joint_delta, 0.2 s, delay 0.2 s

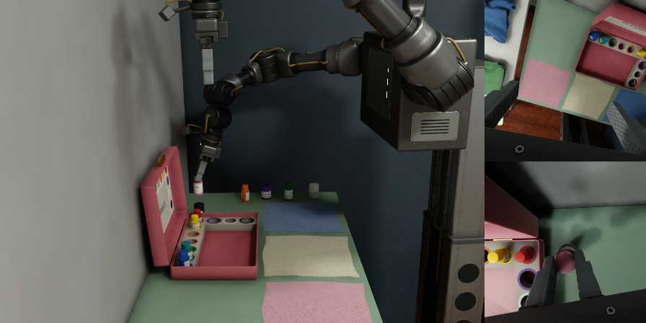R joints 84 36 -101 84 -59 -17 130, 641 -283 148, 34 4 -94, 10 -100 -1, 23. L joints 139 7 -141 64 -80 61 129, 587 237 556, 0 0 -100, 0 -100 0, 110. Torso joints 880. Camera 575 1427 723, -5 -95 -30, -100 6 -2

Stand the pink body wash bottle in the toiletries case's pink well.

R496404513491462473578497 L501500499499500501499500
